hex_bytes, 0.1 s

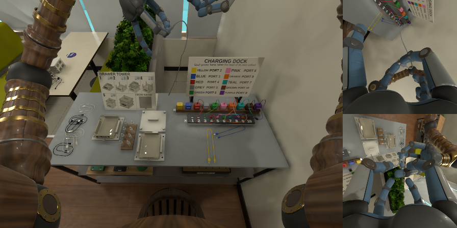R 75 128 512, -71 71 0, -50 -50 71, 56, tips 0 -38 179, 37 1 179, 0 38 179, -38 0 179. L -8 214 512, 71 71 0, 2 -2 100, 9, tips 0 13 163, 116 0 177, 0 -15 163, -116 0 177. Base. Head 0 54. Camera 886, 0 81 58, 100 0 0

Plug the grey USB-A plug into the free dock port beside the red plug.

7FC7FE88B800800800B65800800800800800800800800800800800800800800800800800800FFF80080D8008008008007F47E780D800800800800800800800800
